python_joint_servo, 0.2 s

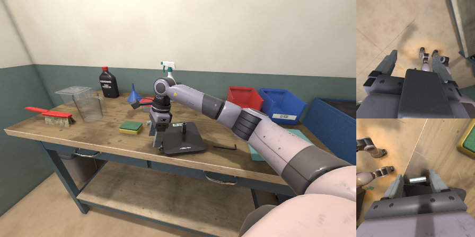R joints 79 33 -64 72 -95 95 -44, 554 -201 951, 4 25 -97, 99 -16 0, 66. L joints 117 53 -102 80 -76 102 -153, 484 369 1061, 0 0 -100, 0 -100 0, 94. Torso joints 340. Camera 135 -48 1290, 74 -46 -49, -53 -85 0
right.servo_j([1.378, 0.575, -1.115, 1.261, -1.654, 1.665, -0.760])
right.gripper.move(0.066)
left.servo_j([2.039, 0.929, -1.780, 1.397, -1.325, 1.784, -2.676])
left.gripper.move(0.094)
torso.move(0.340)

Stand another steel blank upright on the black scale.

right.servo_j([1.370, 0.576, -1.125, 1.263, -1.672, 1.654, -0.738])
